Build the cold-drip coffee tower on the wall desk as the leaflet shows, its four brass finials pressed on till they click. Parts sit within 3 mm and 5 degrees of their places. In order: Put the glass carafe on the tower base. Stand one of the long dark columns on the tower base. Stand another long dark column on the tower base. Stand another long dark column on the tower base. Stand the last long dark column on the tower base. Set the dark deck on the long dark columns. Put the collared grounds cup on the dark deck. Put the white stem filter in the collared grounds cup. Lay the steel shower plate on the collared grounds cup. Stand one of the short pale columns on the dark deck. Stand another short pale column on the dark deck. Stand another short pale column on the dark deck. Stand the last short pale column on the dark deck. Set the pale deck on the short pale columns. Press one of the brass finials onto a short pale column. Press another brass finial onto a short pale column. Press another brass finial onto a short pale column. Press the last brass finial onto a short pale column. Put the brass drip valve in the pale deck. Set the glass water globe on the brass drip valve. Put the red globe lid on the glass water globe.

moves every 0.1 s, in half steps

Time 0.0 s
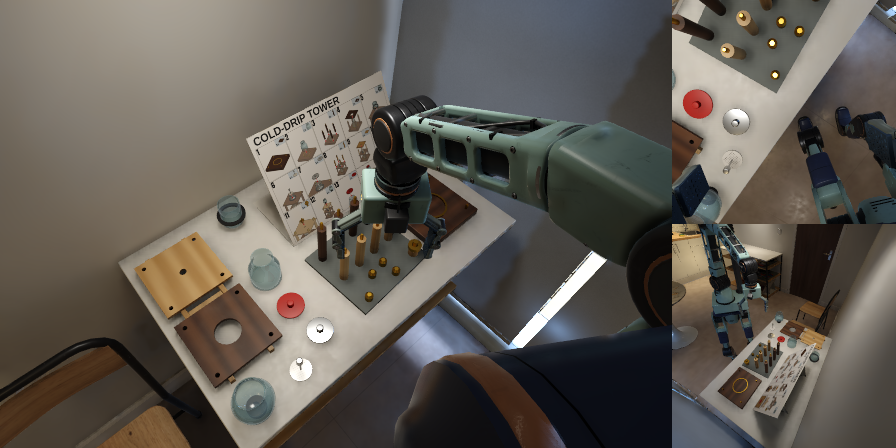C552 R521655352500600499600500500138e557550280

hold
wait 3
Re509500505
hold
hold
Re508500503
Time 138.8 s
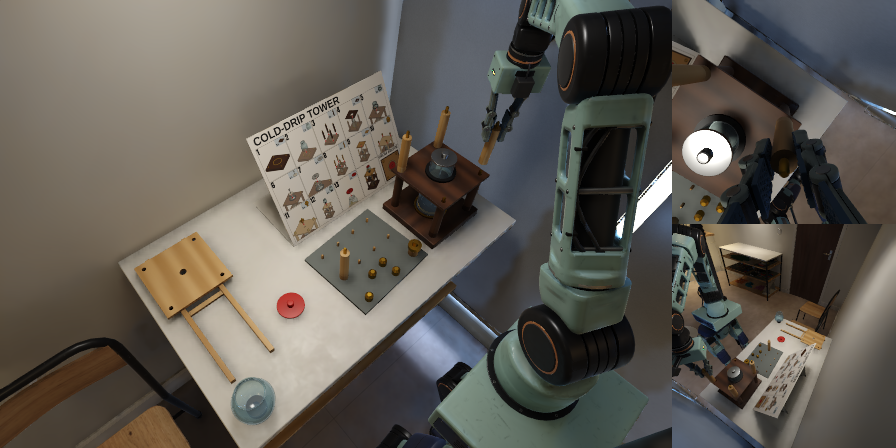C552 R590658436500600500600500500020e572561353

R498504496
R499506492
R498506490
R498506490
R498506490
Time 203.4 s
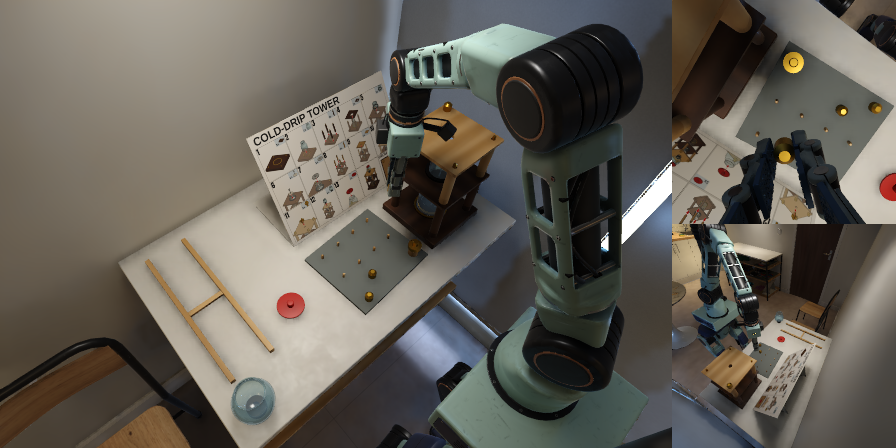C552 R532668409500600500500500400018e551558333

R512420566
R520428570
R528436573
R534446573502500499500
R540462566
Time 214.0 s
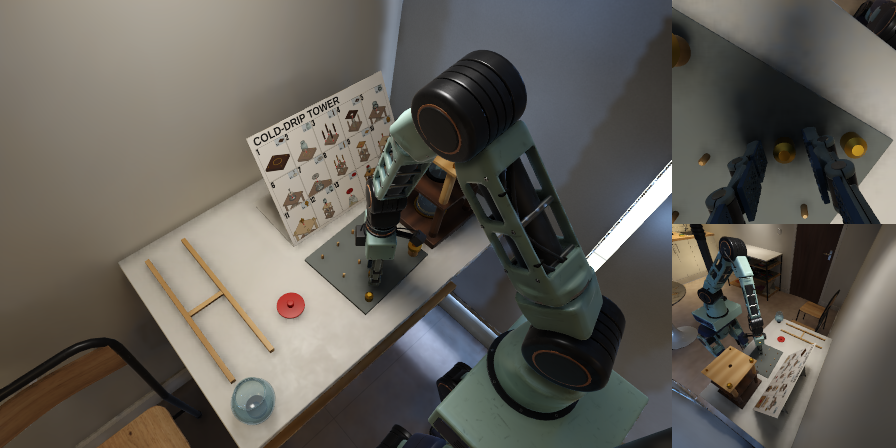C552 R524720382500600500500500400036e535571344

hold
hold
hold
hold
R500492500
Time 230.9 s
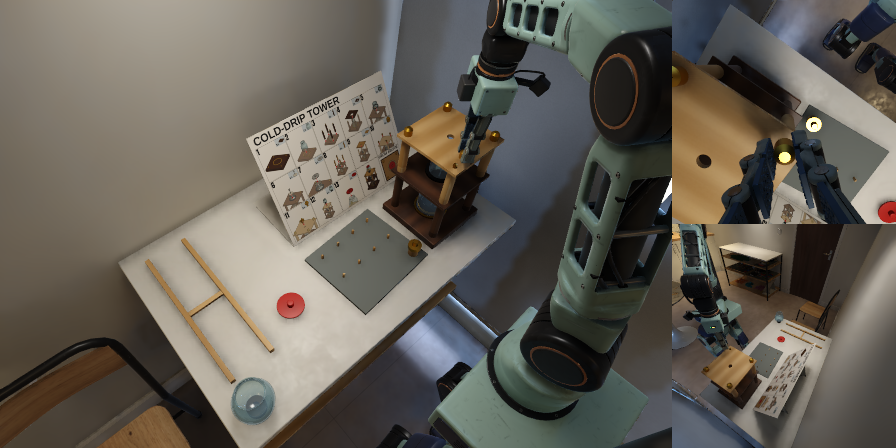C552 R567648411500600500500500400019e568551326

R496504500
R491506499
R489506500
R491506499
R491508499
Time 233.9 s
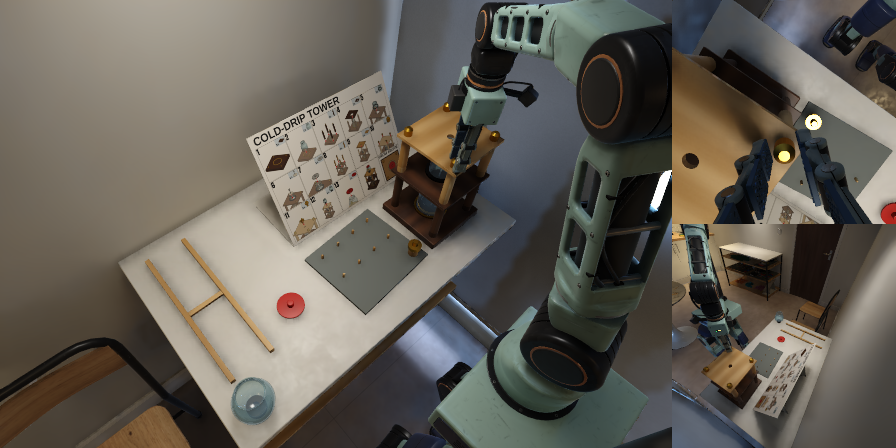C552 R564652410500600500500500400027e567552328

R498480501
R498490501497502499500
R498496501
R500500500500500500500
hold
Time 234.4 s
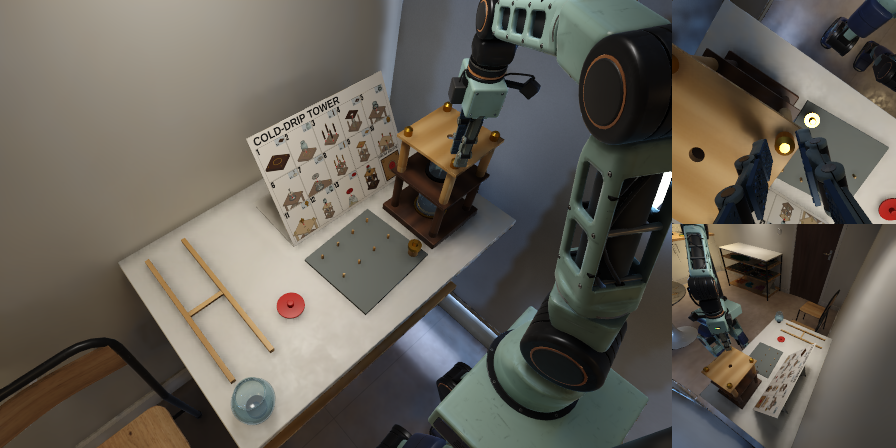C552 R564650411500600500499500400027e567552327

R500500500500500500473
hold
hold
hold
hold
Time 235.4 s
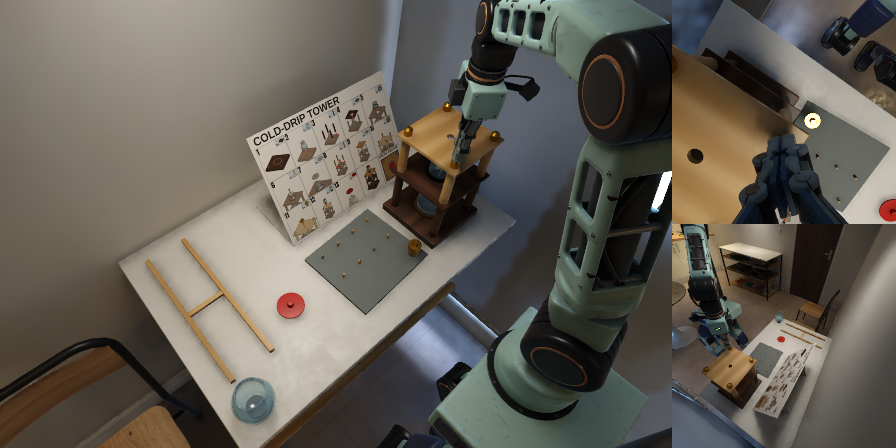C552 R564651411500600500499500400000e566552328

R499520498
R500526500
R500532500
R499538498
R499540498
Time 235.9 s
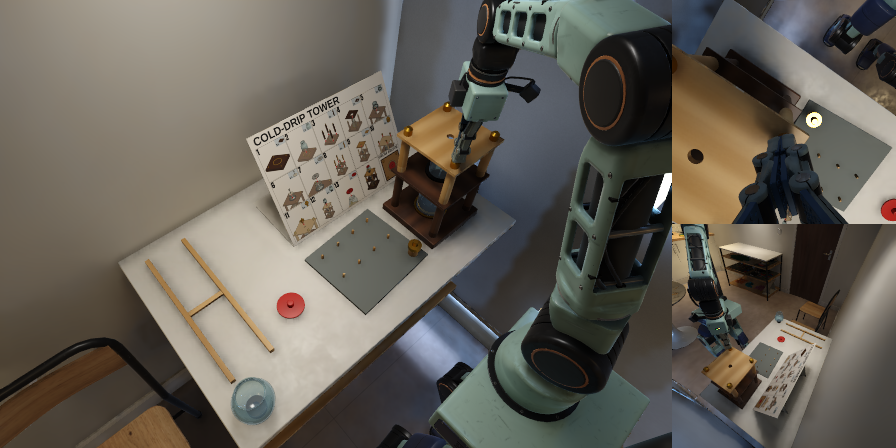C552 R564651411500600501499501400000e566552328

hold
hold
R499506498
R498476496
R490458491499494498500
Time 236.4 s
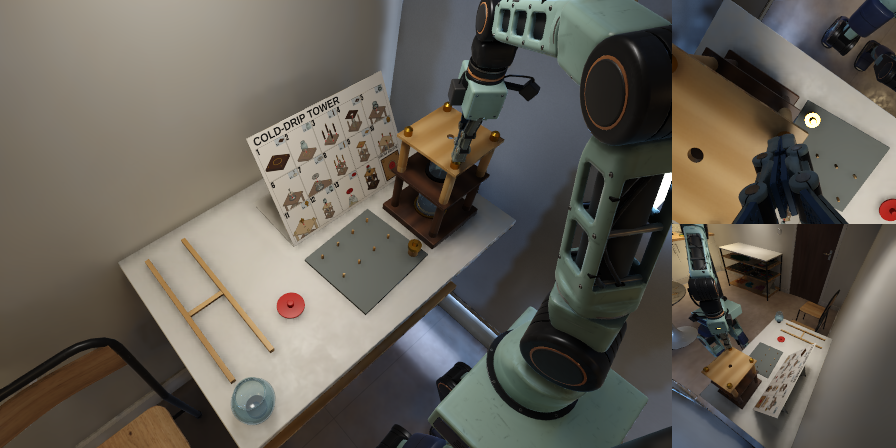C552 R564649411500600500499500400000e567552327

R481460480501488497500
R466486471502484495500
R454516462501480491534
R456550462501474491500
R466580471501472491500
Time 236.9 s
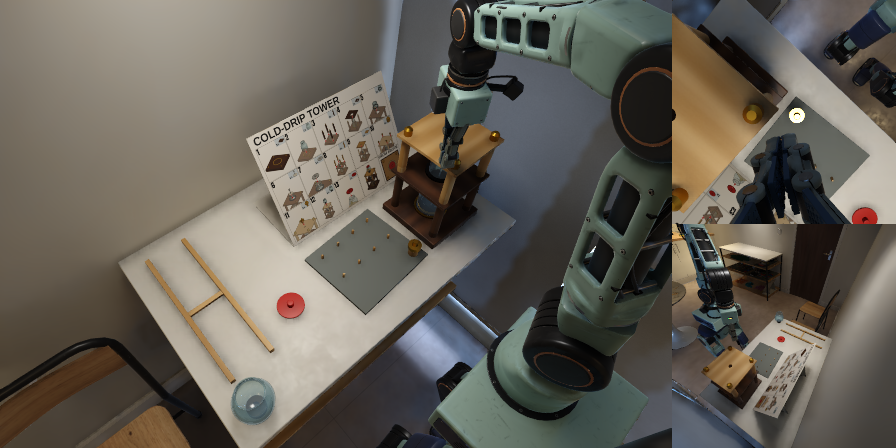C552 R555649402506600502516501401006e571550321

R477598481501470491500
R484600487503470490500
R489602489503470490500
R493600494503472490500
R495600498501478493500
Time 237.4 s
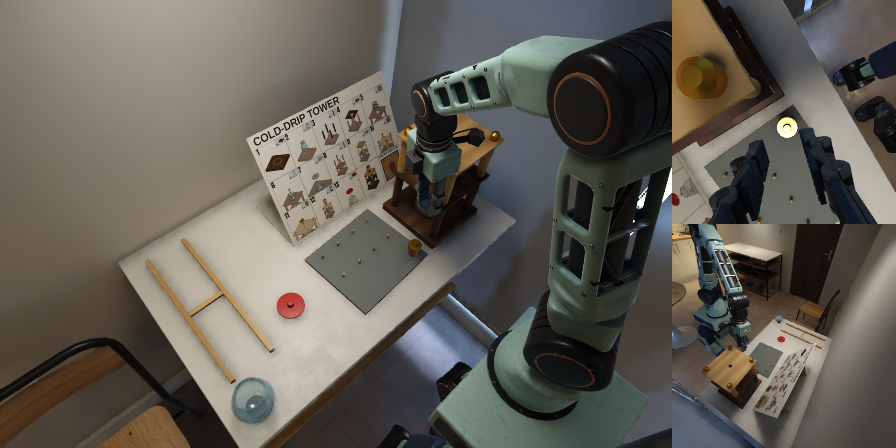C552 R551677399515599506543499410034e558554327

R495598498502484495500
R499588498
R499578498501496502500
R500560500
R500540500
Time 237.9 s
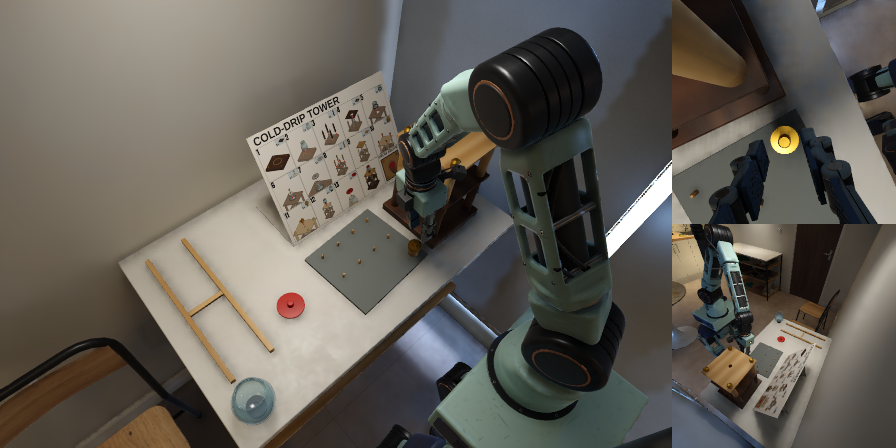C552 R550700398516598507550498413034e546562339

R499518498
hold
R500500500
hold
R500502500
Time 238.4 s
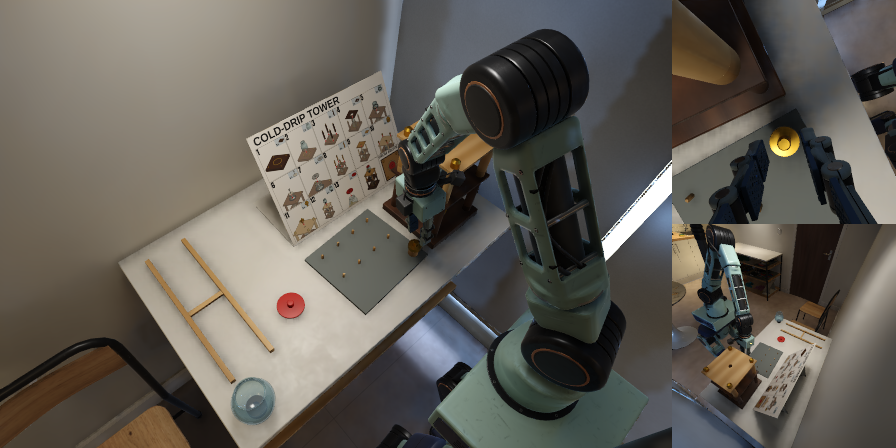C552 R550702398516598508550499413034e545563340

R501510502
R502520504
R502530504503502501500
R501532502
R502528499
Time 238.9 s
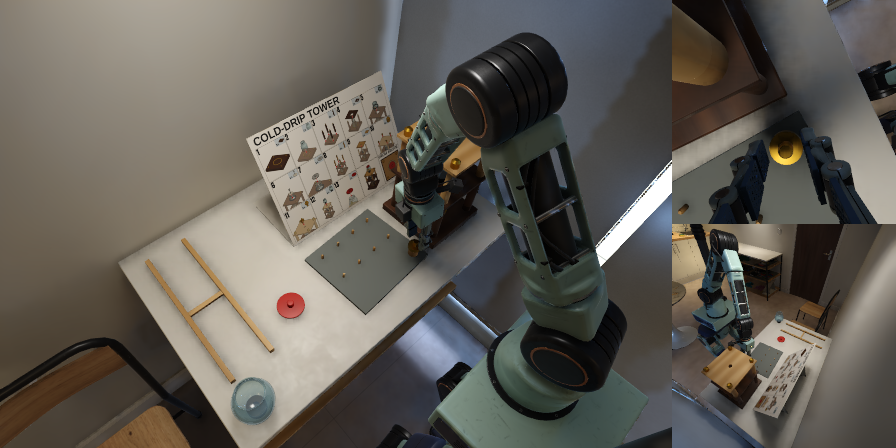C552 R550709399516598509549500413034e543566344

R500520500
R500512500
R500506500
R500502500
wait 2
R500500500500500500473
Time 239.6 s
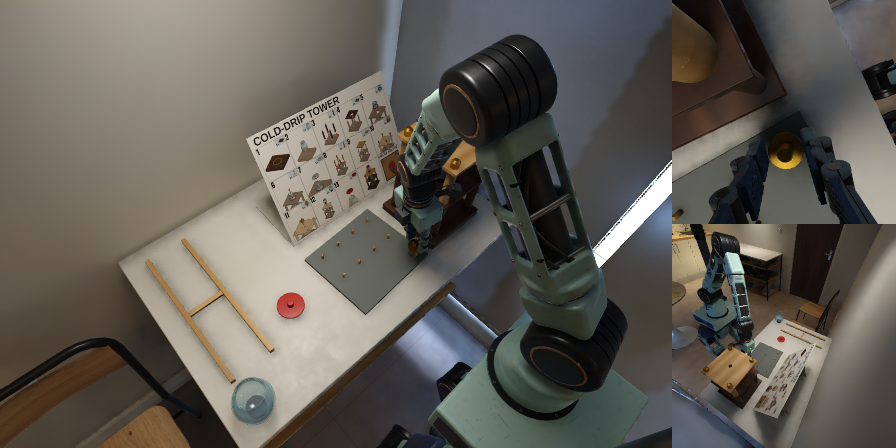C552 R550711399516598509549500413034e542567346

hold
hold
hold
hold
hold
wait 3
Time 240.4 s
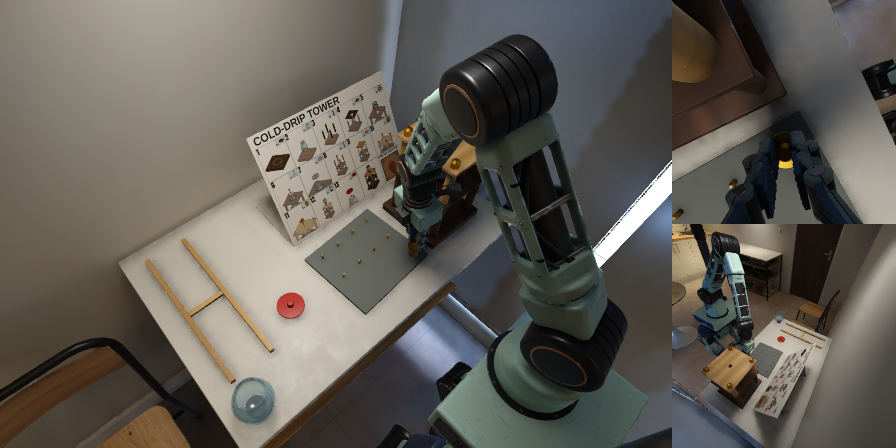C552 R550711399516598509549500413014e542567346

hold
R500496500
R500486500
R500474500
R500464500
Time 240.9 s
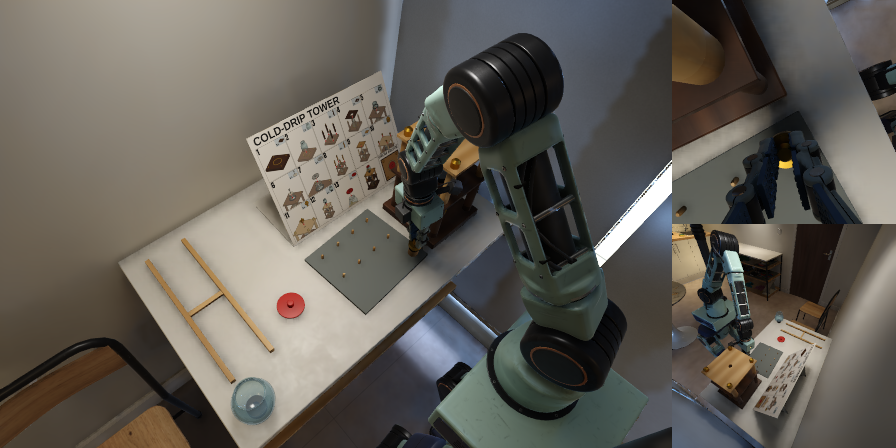C552 R550708399516598509549500413013e543566344

R500458500
R500454500
R499446503
R496434506
R492418507
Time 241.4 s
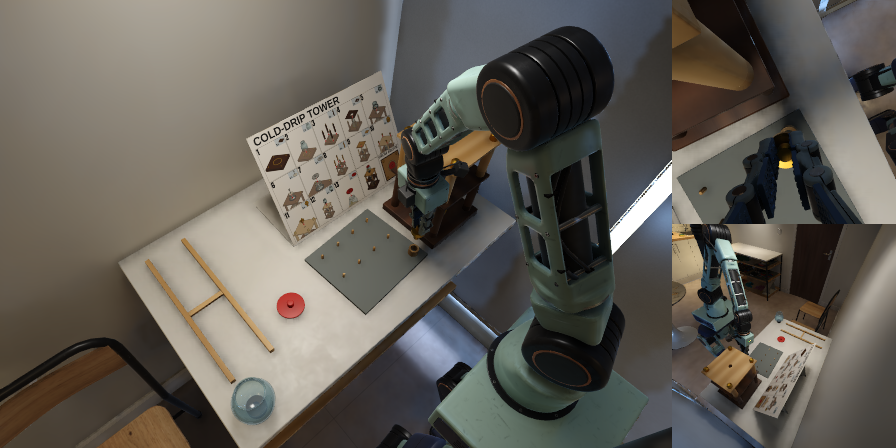C552 R550694399515598509549500413013e549559335

R487406512
R483400518
R480402525
R476406531
R472406537
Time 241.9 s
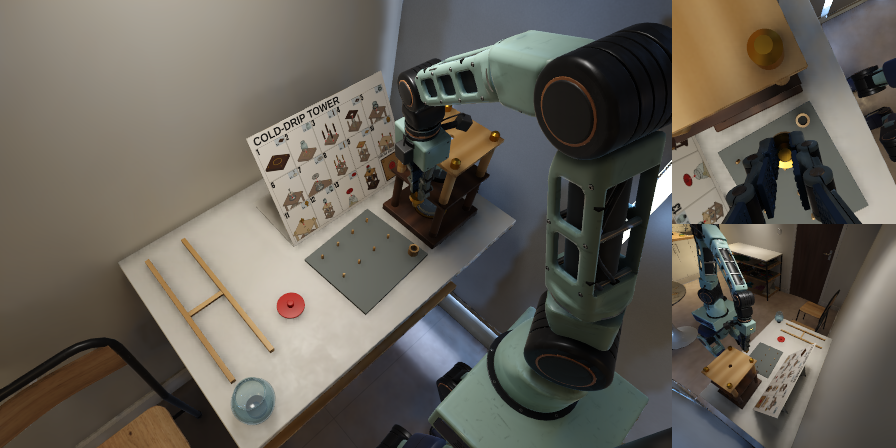C552 R545667405515598509549500413013e558554327

R471408544
R474414552
R479418560
R487426568
R506434573
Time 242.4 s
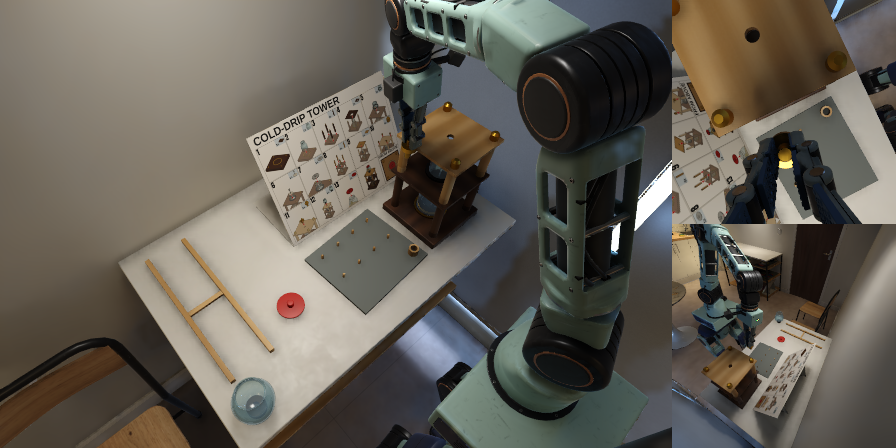C552 R539644419515598508549500413013e554556332

R536448572
R564466562
R585486543
R591504528
R585518513
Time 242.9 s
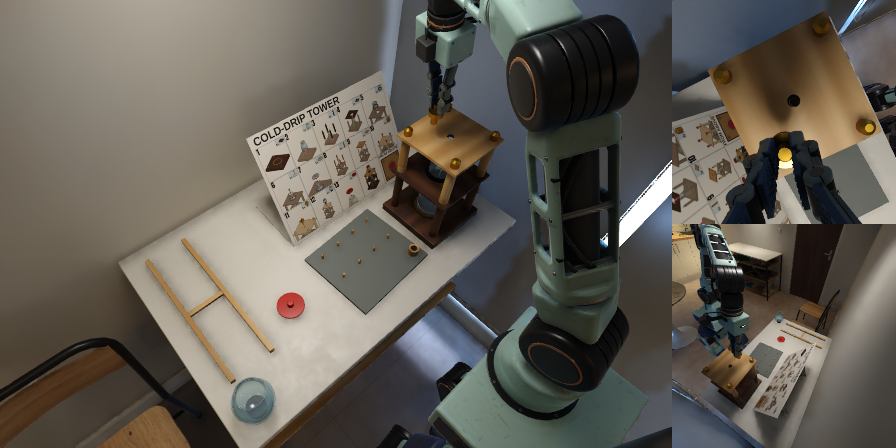C552 R556637434515599508550500413013e556559341

R562526505
R537528500
R517524500
R504512498500498500500
hold
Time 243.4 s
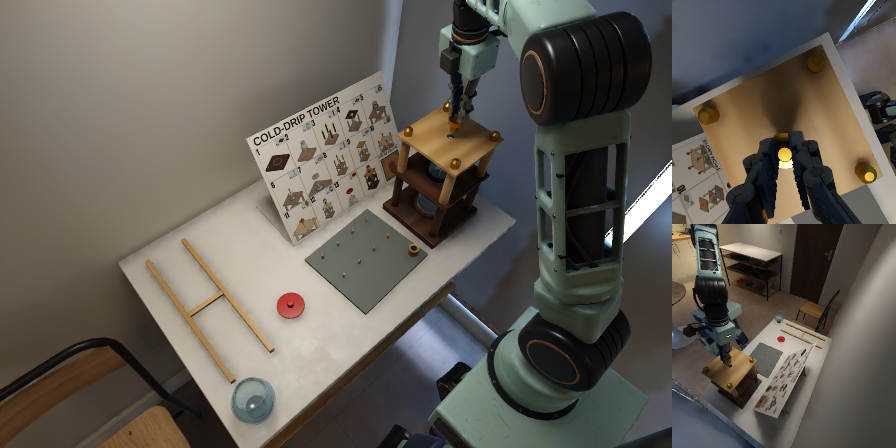C552 R566643434515599509550500413013e558558342

hold
hold
R498502501
R498506501
R500510500
R500510500
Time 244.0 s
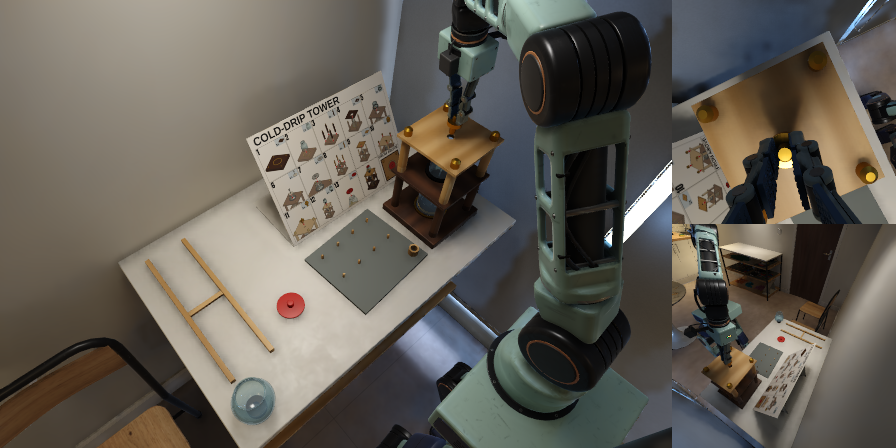C552 R566644434515599509550500414013e558558342

R500510500
R500510500
R500512500
R500510500
R500510500
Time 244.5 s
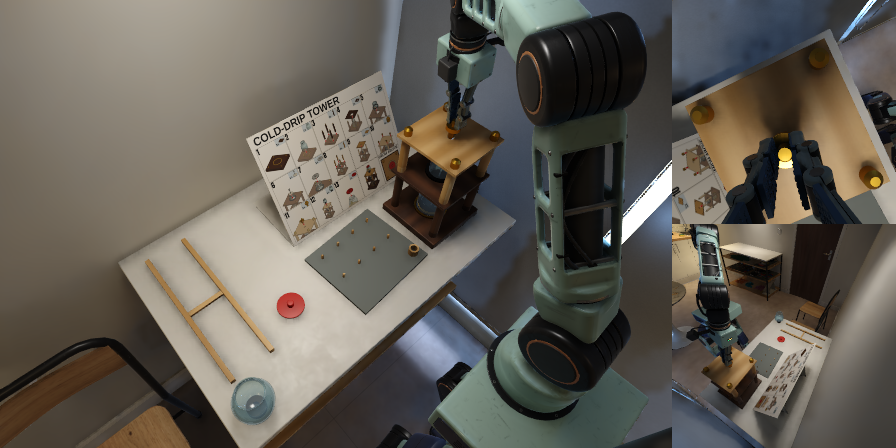C552 R566647434515599509550500414013e558559343

R500510500
R500510500
R500510500
R500510500
R500512500
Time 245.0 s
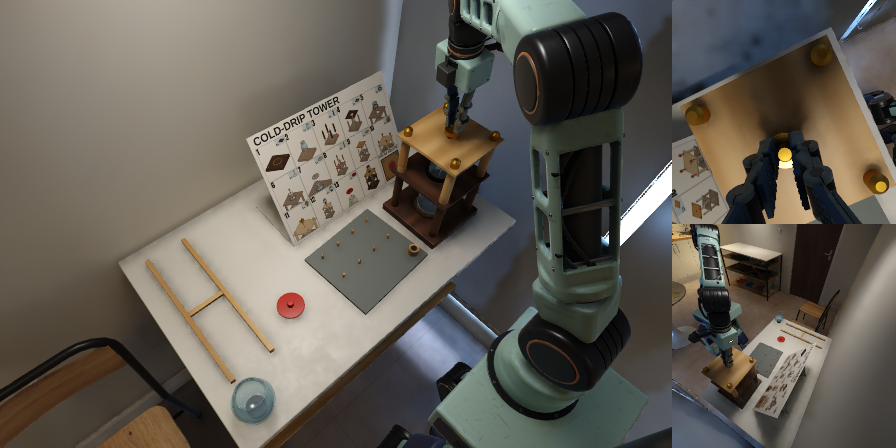C552 R566650434515599509550500414013e557559343

R502510499
R502508499
R500504500
R500504500
R500504500
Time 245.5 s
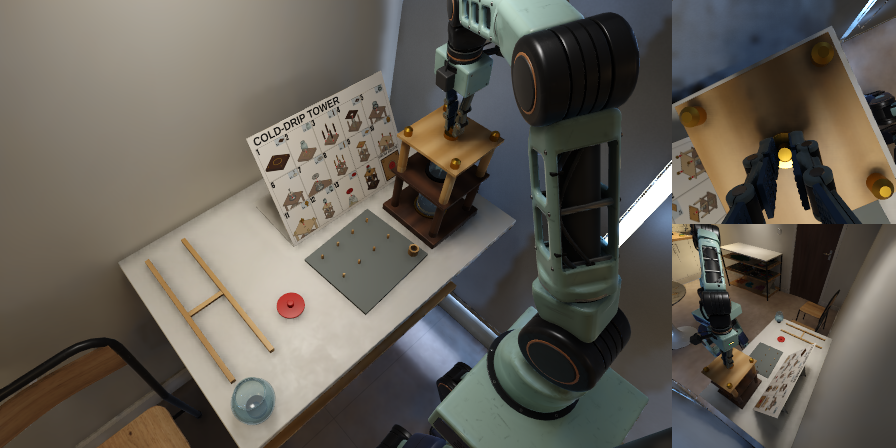C552 R566652434515599509550500414013e557560344

R500504500
R500504500
R500506500
R500508500
R500500500
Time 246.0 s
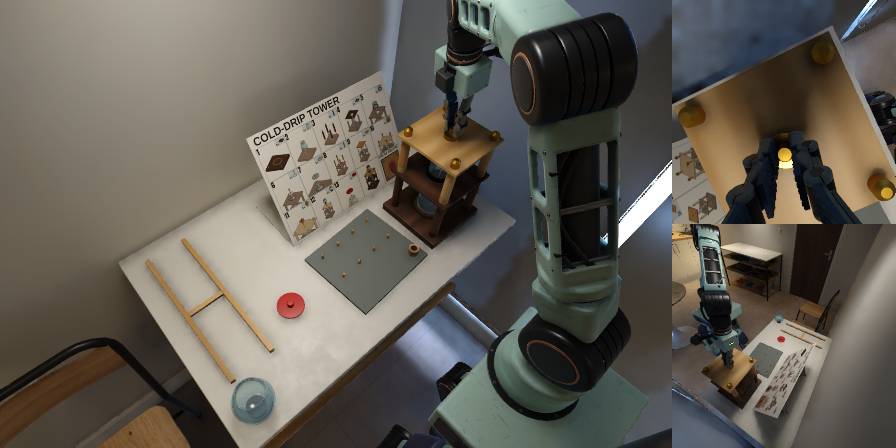C552 R566653434515598509550500414013e557560344

hold
hold
hold
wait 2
R500500500500500500516
hold
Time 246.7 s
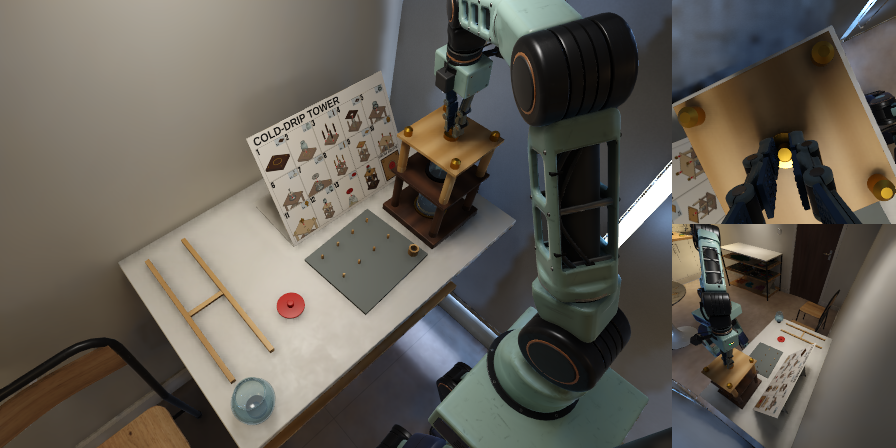C552 R566653434515599509550500414016e557560344

hold
hold
R499500498
R499494498
R500486500
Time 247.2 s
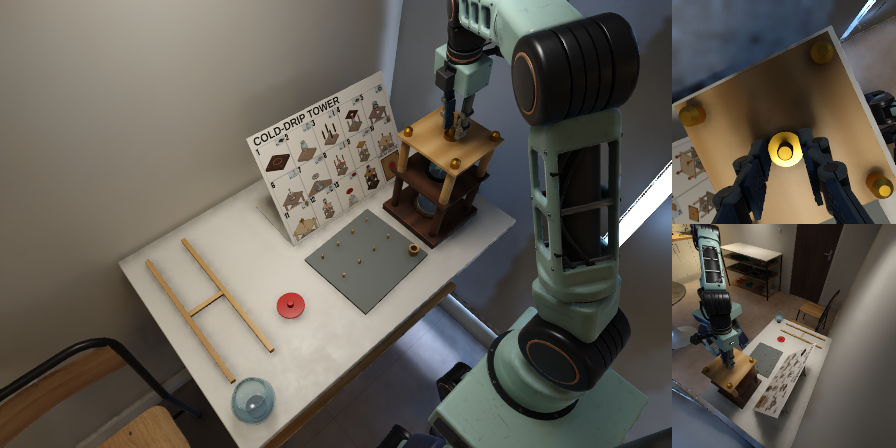C552 R566652434515599509550500414030e557560343

R500476500
R499470498
R491470489498494501500
R479476476496486500500
R466486460494480500500
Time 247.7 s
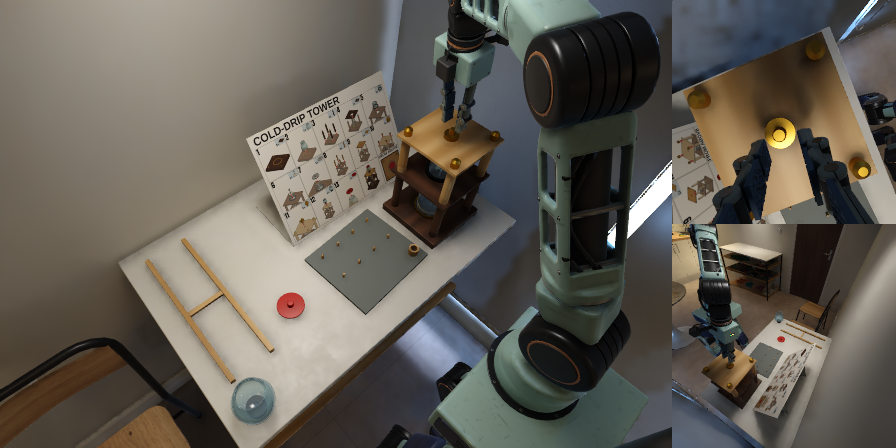C552 R563645431514599508556498417030e559558340

R453498443491476499540
R444508432491472499540
R437514424489466500540
R433518421489464500540
R433520421489466500530
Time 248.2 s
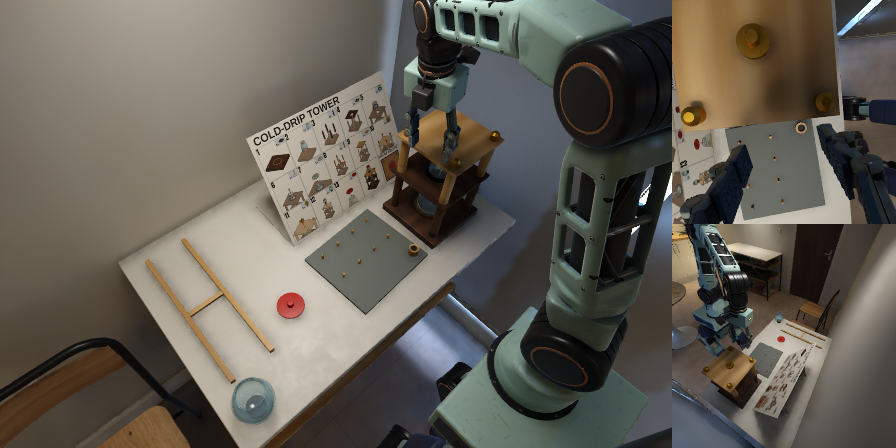C552 R547648411513599503578492438073e562553329

R433522421487466501500
R436524422487466499500
R436526422487466499500
R436526422487466501500
R436526422488466503500
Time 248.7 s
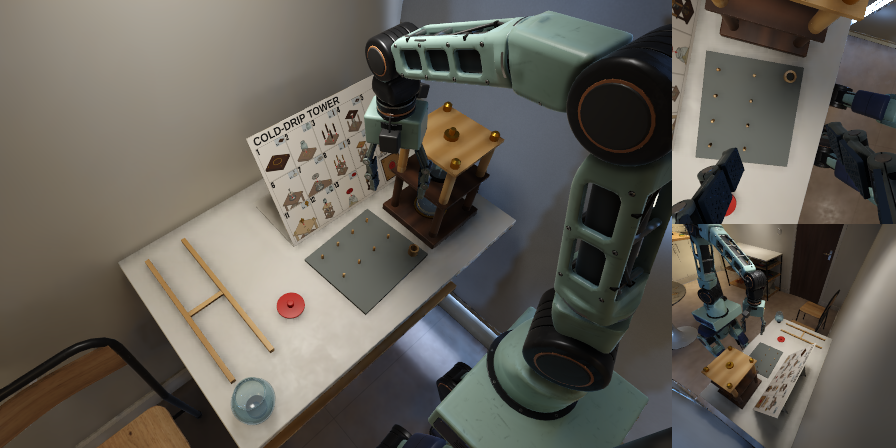C552 R529654389513599497594486468082e563552323

R436528422487466501500
R436528422487466501500
R435528425489466500500
R436530422489466500500
R437530424487466501500
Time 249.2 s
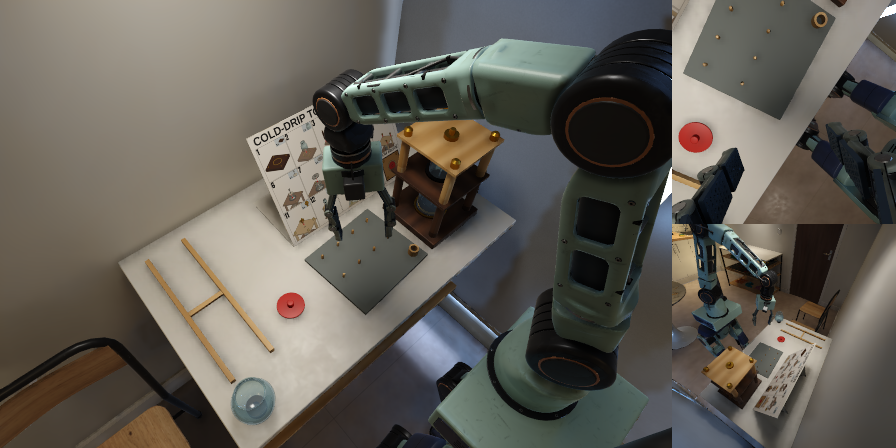C552 R512662368516598491599484501082e558552321

R437530424487466501500
R436530422488466503500
R436530422488464503500
R436530422489464500500
R436532422489466500500
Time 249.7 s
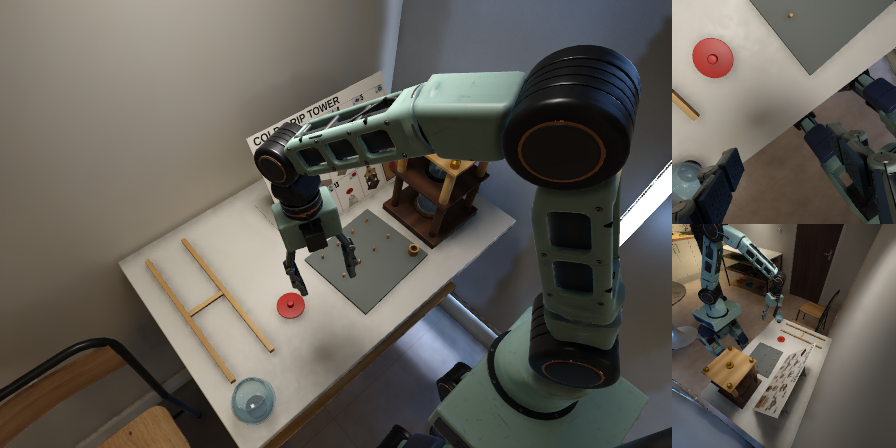C552 R494671347520597487592486536082e548556321

R437532424487466501500
R439530425488466503500
R439532425490466502500
R439532424489466500500
R436534422487466501500e441536487
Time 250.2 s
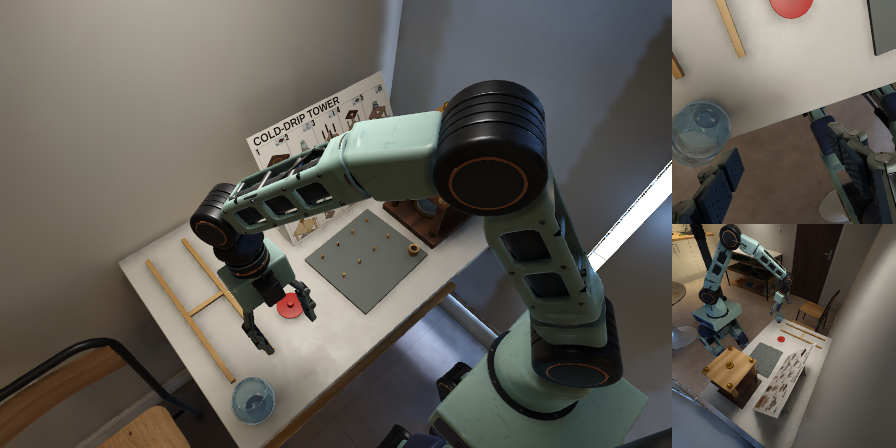C552 R477679326525595484575491565082e533563320

R437534426488466503500
R440534427490468502500
R445532434490470502500
R453530443492474501500
R466524458494480500500
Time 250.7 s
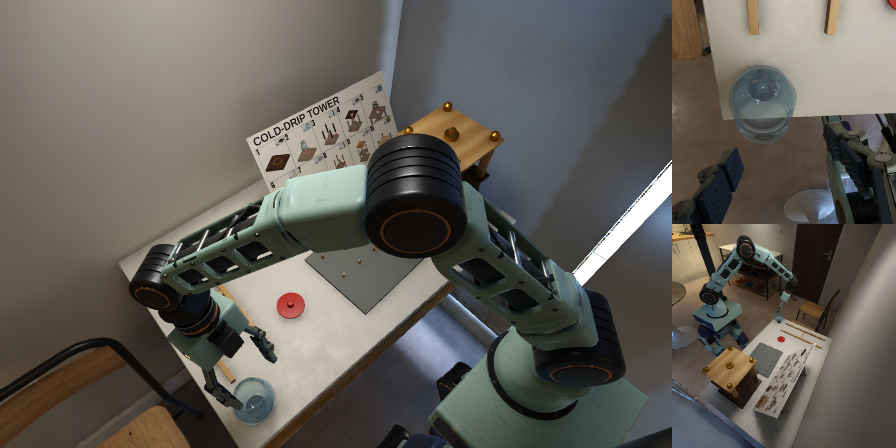C552 R462688308530594483554498584082e518575316

R478520472494486502500
R488512487
hold
hold
hold
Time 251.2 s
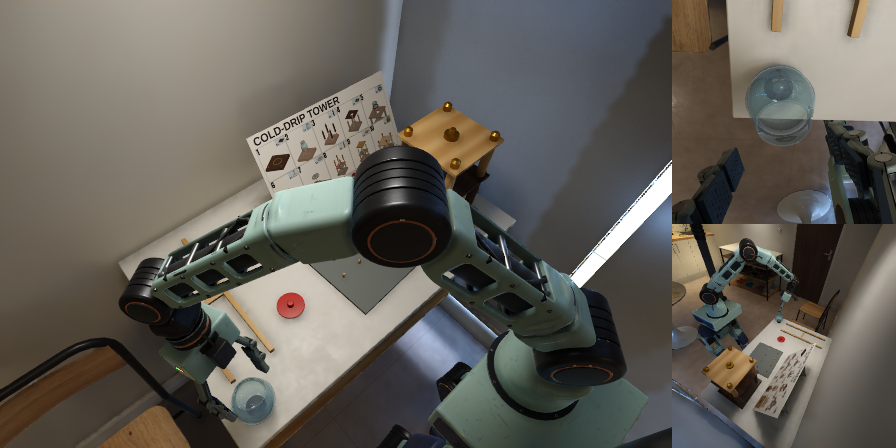C552 R460690305529594483550500586082e515578316

R502510506
R505522507
R504532505
R501536502
R500530500
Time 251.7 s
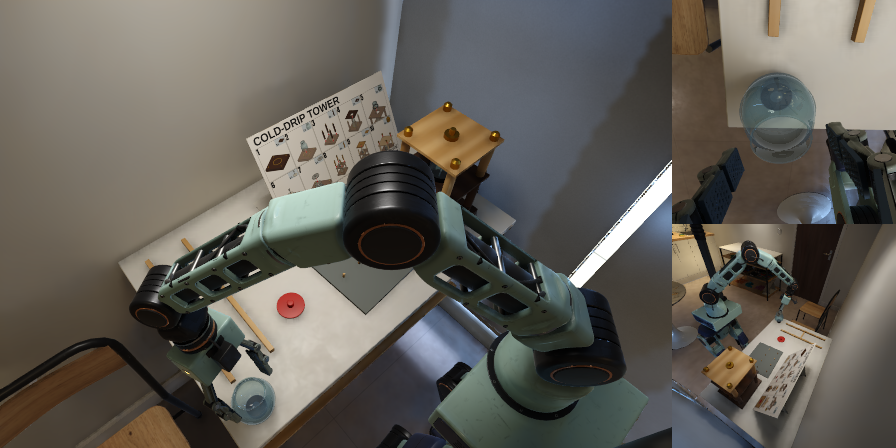C552 R461697306530594483550500586082e513581316

R500522500
R500512500
R500508500
hold
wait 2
R500500500500500500464
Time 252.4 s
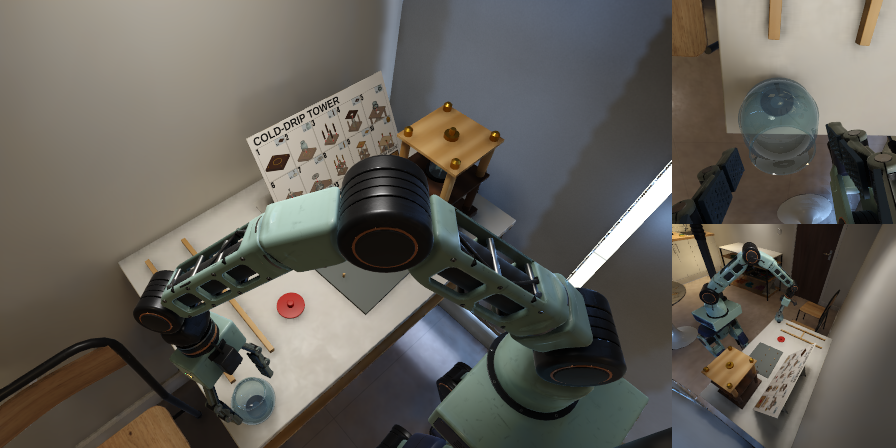C552 R461700306529594483551500586082e511582316

hold
hold
hold
hold
hold
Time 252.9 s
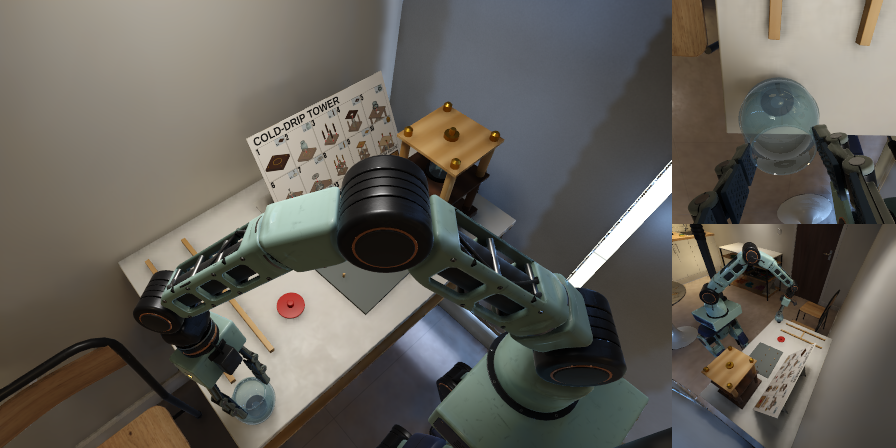C552 R461700306529594483551500586057e511582316

R500492500
R500478500
R505468507
R515466520500498500500
R527464534
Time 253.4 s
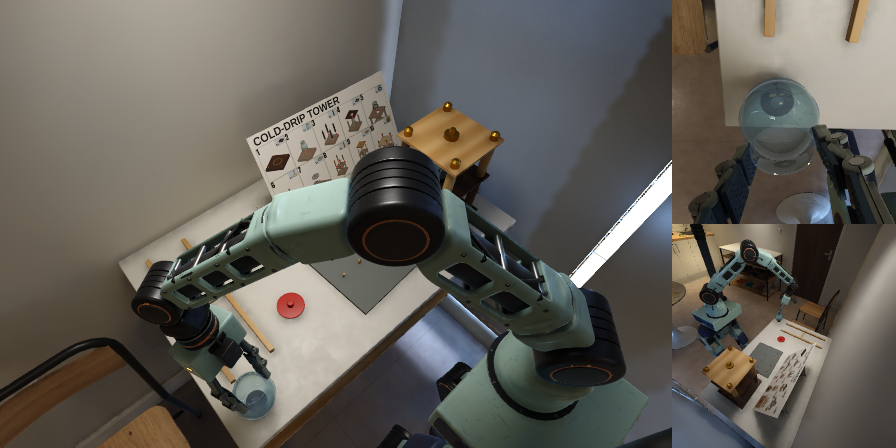C552 R462694308529594483550500587057e514579317

R539460547499496498500
R549456558
R556452568500496500500
R561448575502496499500
R561446575501494497500
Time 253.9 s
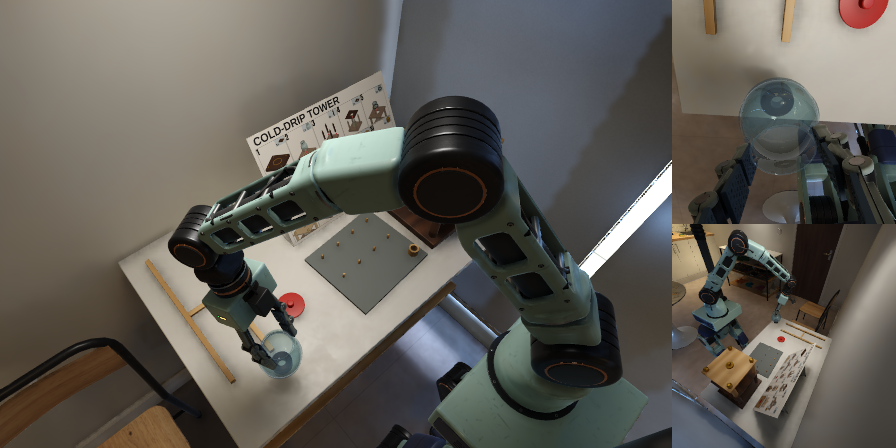C552 R476682325529594484547500588057e527568322

R561448575
R561450575499496498500
R563450574499494498500
R563450574502494499500
R561450576502496499500
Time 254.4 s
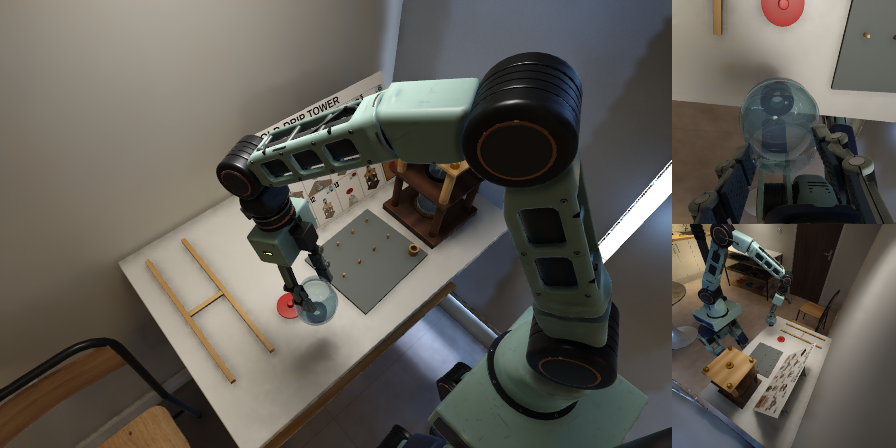C552 R493668345530594485543501590057e542559325

R563450576501496497500
R564450578501496497500
R561452575501494497500
R561450576
R561452576500496500500
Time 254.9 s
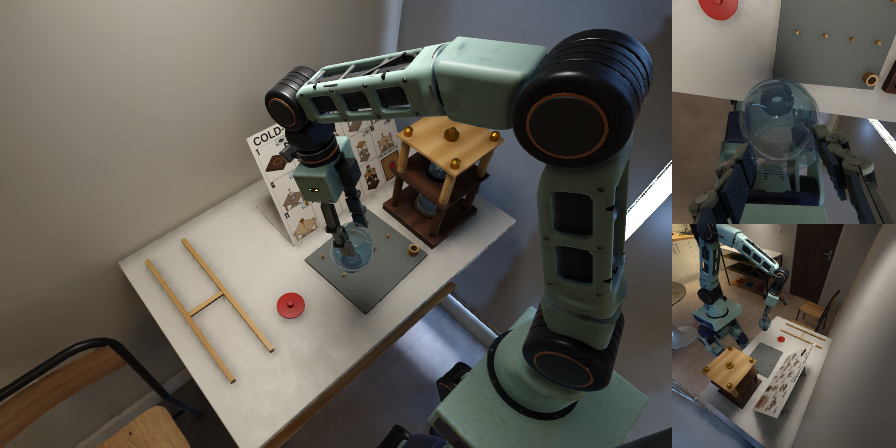C552 R510655366532594486539500592057e553555327

R563452576500494500500
R563452576501494497500
R563452576501496497500
R561454576502496499500
R564454578502496499500
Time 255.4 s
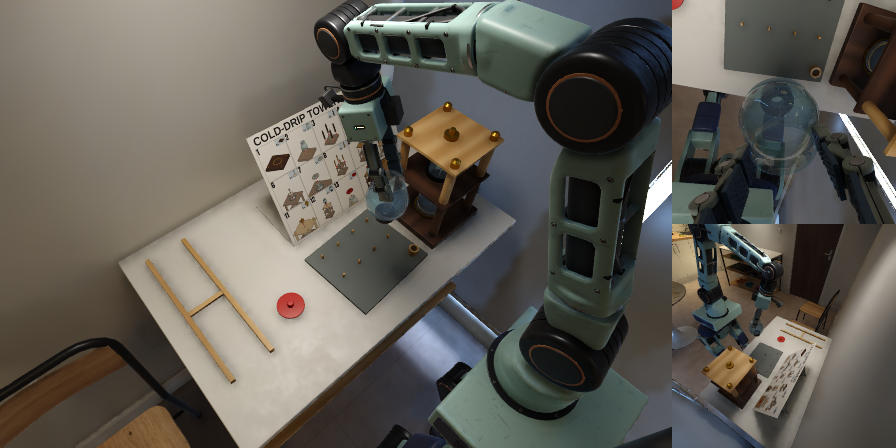C552 R527642387532594487535501594057e559554330

R564454578502494499500
R563456576
R563456576501496497500
R565458579501494497500
R565460579
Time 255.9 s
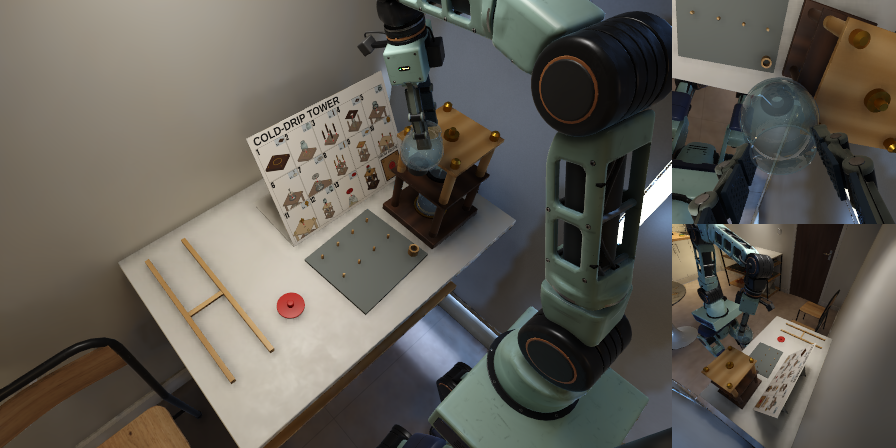C552 R544629409533594489531500595057e560556338

R565460579500496500500
R565462579502494499500
R561470575502494499500
R558476567
R547490557501498497500
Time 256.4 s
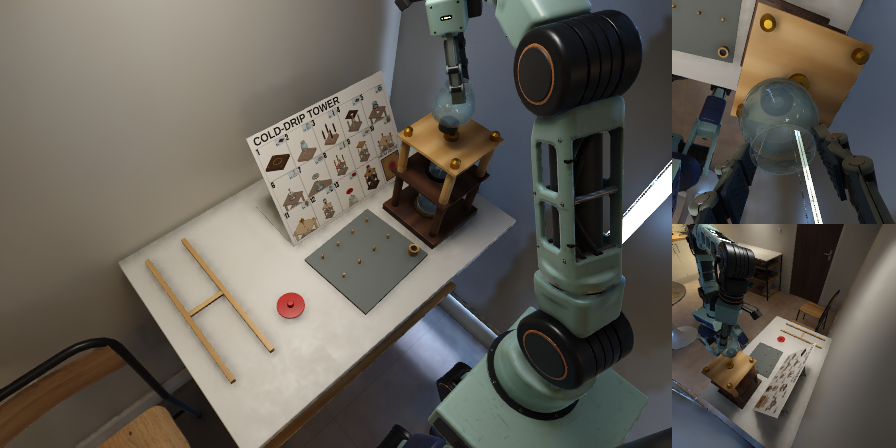C552 R561620429533594490527501596057e561562352

R530508537501496497500
R515512520
hold
hold
hold
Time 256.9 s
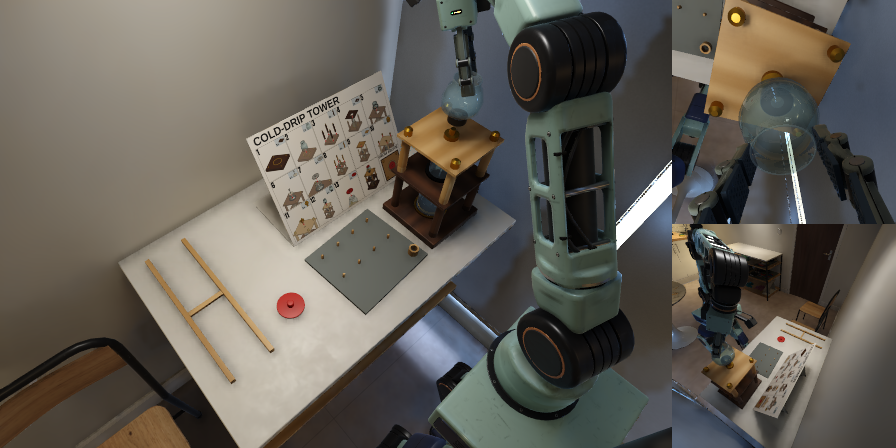C552 R566622435534594491526500597057e562565356

hold
R500500500
R499504498
R497508499
R496508500
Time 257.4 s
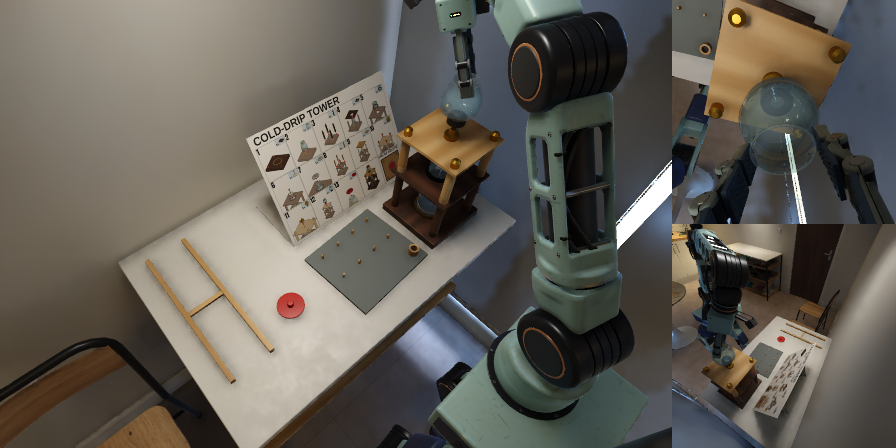C552 R565623435534594491526500597057e562565355

R497510499
R497510499
R500508500
R500508500
R500510500
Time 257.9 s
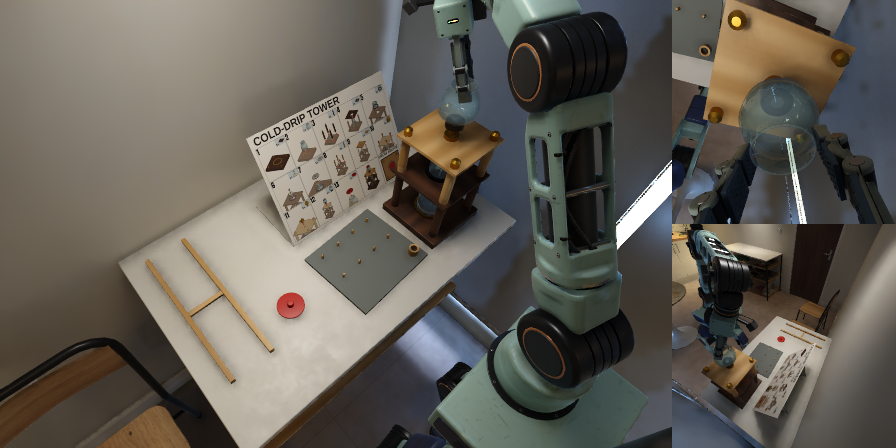C552 R565626435534594491526500597057e562565355

R500510500
R500508500
R500508500
R499508498
R499508498
